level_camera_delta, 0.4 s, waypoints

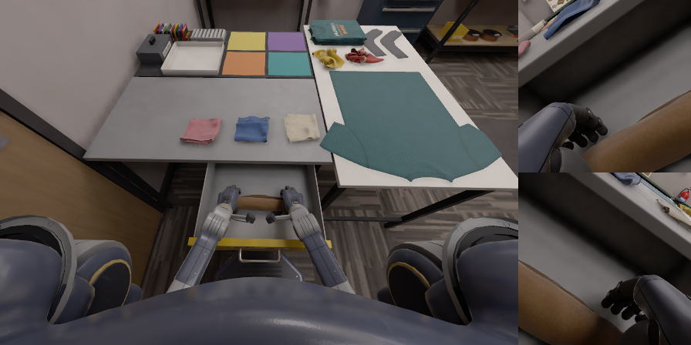R 105 727 265, -11 98 14, 1 -14 99, 75, tips 15 1 124, 21 92 126, 4 92 125, -13 92 122, -27 90 109. L -93 726 269, 11 98 15, -1 15 -99, 75, tips 15 -2 124, 21 -92 125, 4 -92 125, -13 -92 121, -27 -91 109. Base. Head 0 60. Camera 1371, 0 87 50, 100 0 0

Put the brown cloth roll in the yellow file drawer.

R500455500497500500499t500500500i500500500m500500501r500500500l499503499 L500455498496500500501t500500500i500500500m500499500r500500500l499497499 B500500500 E501500
